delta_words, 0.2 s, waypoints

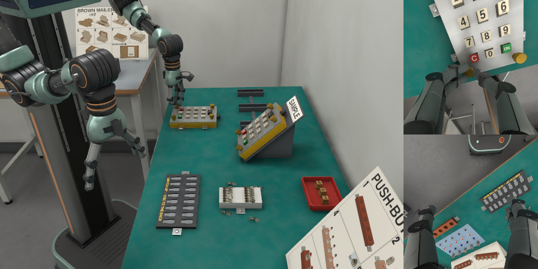R -219 477 628, 0 100 0, 61 0 79, 126, tips 0 -75 146, 12 74 147, -12 74 147. L -129 625 1226, 0 100 0, -39 0 -92, 7, tips 0 12 146, 12 -11 146, -12 -12 147. Base. Camera 679, -2 54 84, 100 4 0

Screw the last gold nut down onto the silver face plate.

R right 0 tipaway 0 L left 1 away 1 cw 28 close 7t500488494i500506498m500510496 B500500500
